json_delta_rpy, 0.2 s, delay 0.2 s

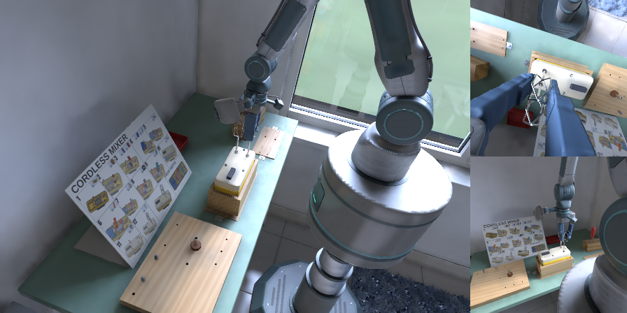R 410 -89 1008, 0 0 -100, 14 99 0, 26. Base. Camera 351 767 1661, 8 -75 -66, -97 -20 10

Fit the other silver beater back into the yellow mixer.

{"arm": {"grip": 0.51}}
